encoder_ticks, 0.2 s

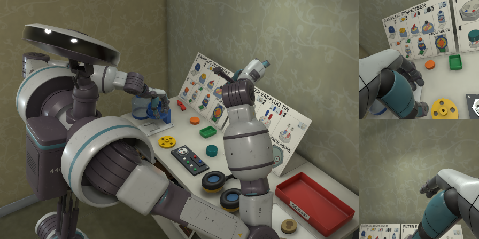R joints 56 35 -18 134 40 -71 71, 641 -70 561, 40 74 -55, 89 -15 43, 119, tips 21 -14 152, 30 130 154, 6 130 155. L joints 45 79 -48 129 34 -66 84, 568 371 183, 10 -13 -99, -92 -39 -4, 37, tips 22 -29 153, 33 -86 154, 9 -87 154. Torso joints 535. Camera -253 -874 1193, 49 65 -58, 80 -60 0
2688,2441,1845,3567,2505,1243,2852,119,21,-14,152,30,130,154,6,130,155,2559,2943,1502,3520,2438,1302,3005,37,22,-29,153,33,-86,154,9,-87,154,535

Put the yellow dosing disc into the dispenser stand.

2685,2441,1846,3567,2505,1245,2851,119,21,-14,152,30,130,154,6,130,155,2565,2879,1455,3473,2401,1297,2919,37,21,-29,153,33,-87,155,9,-86,154,535
